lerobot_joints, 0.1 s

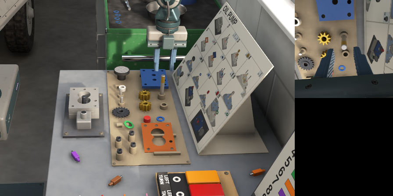R joints 1 36 -16 71 9 74 -106, 645 -110 113, 0 0 -100, 100 -1 0, 34. Torso joints 422. Base. Camera 431 -1311 766, 12 84 -53, 99 -11 5
{"j1.pos": 1.3, "j2.pos": 35.6, "j3.pos": -15.8, "j4.pos": 71.4, "j5.pos": 9.4, "j6.pos": 74.2, "j7.pos": -106.4, "grip.pos": 31, "t1.pos": 421.6, "forward.pos": 0.0, "left.pos": 0.0, "turn_left.pos": 0.0}

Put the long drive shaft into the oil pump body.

{"j1.pos": 1.3, "j2.pos": 36.4, "j3.pos": -15.4, "j4.pos": 73.6, "j5.pos": 9.5, "j6.pos": 71.3, "j7.pos": -106.5, "grip.pos": 18, "t1.pos": 421.5, "forward.pos": 0.0, "left.pos": 0.0, "turn_left.pos": 0.0}
